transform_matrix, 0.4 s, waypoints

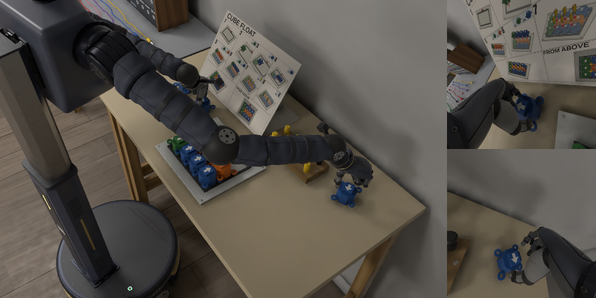R 470 -734 80, 0 0 -100, 83 -56 0, 41, tips 15 8 124, 15 85 126, 6 43 74, -10 41 66, -21 39 59. L 452 -116 47, 0 0 -100, -86 -50 0, 33, tips 15 -14 124, 15 -79 125, 6 -43 72, -10 -40 64, -21 -39 57. Camera -368 -999 1089, 49 47 -74, 69 -73 0
right matrix: 0.558 0.830 0.002 0.470 0.830 -0.558 0.000 -0.734 0.001 0.001 -1.000 0.080; gripper: 0.041; thumb: 0.015 0.008 0.124; index: 0.015 0.085 0.126; middle: 0.006 0.043 0.074; ring: -0.010 0.041 0.066; little: -0.021 0.039 0.059
left matrix: 0.503 -0.864 -0.004 0.452 -0.864 -0.503 0.001 -0.116 -0.003 0.003 -1.000 0.047; gripper: 0.033; thumb: 0.015 -0.014 0.124; index: 0.015 -0.079 0.125; middle: 0.006 -0.043 0.072; ring: -0.010 -0.040 0.064; little: -0.021 -0.039 0.057

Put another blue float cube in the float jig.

right index: 0.015 0.084 0.125
left matrix: 0.366 -0.931 0.006 0.451 -0.931 -0.366 -0.001 -0.126 0.003 -0.005 -1.000 0.097; gripper: 0.018; thumb: 0.016 -0.022 0.123; index: 0.016 -0.070 0.125; middle: 0.006 -0.043 0.067; ring: -0.010 -0.040 0.059; little: -0.021 -0.040 0.054
